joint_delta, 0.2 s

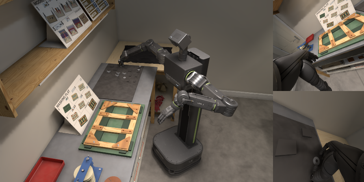R joints 90 103 -120 69 61 -43 73, 236 -792 13, 0 0 -100, 9 -100 0, 21, tips 14 16 90, 14 63 91, 5 37 62, -8 34 55, -18 33 50. L joints 145 93 -129 129 84 -70 23, 421 330 226, 0 0 -100, -96 26 0, 81, tips 13 10 103, 18 -89 104, 3 -90 105, -11 -90 102, -24 -88 86. Torso joints 723. Base. Camera 1053 1167 1243, -36 -71 -60, -88 47 -3

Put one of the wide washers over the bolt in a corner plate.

R496491484492505515510501t500500500i500500500m500500500r500500499l500500499 B500500500
